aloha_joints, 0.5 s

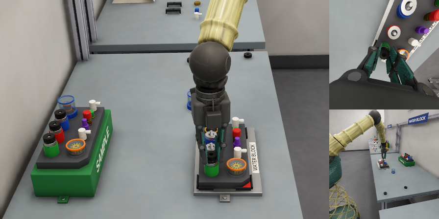R joints 124 4 34 85 -38 -52 -29, 822 23 953, 0 1 -100, -95 31 0, 24. Torso joints 640. Camera 1275 919 1684, -31 -80 -52, -92 39 -5
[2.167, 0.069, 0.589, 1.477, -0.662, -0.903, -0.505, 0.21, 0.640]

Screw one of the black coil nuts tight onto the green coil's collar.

[2.252, -0.100, 0.367, 1.475, -0.308, -0.814, 0.424, 0.16, 0.640]
